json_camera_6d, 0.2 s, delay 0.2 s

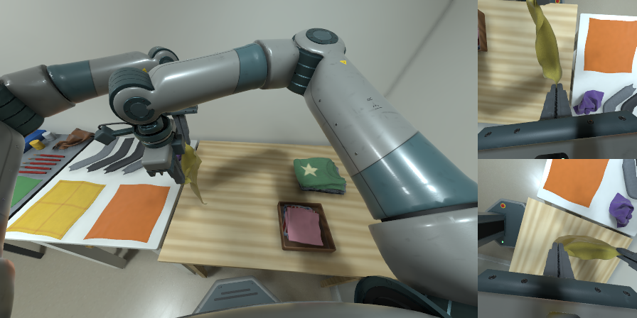R -172 57 464, -2 61 79, -14 -79 60, 1. L -198 -66 601, 2 76 65, -99 11 -10, 2. Base. Camera 658, 0 -68 -73
{"right": {"position": [-0.172, 0.057, 0.464], "rotation": [-0.989, 0.101, -0.104, -0.143, -0.785, 0.602], "gripper": 0.001}, "left": {"position": [-0.198, -0.066, 0.601], "rotation": [0.143, 0.645, -0.750, -0.989, 0.109, -0.096], "gripper": 0.002}, "base": [0.000, 0.000, 0.000]}

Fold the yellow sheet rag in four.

{"right": {"position": [-0.173, 0.059, 0.464], "rotation": [-0.989, 0.101, -0.105, -0.144, -0.785, 0.602], "gripper": 0.003}, "left": {"position": [-0.200, -0.063, 0.604], "rotation": [0.142, 0.646, -0.750, -0.990, 0.108, -0.095], "gripper": 0.003}, "base": [0.000, 0.000, 0.001]}
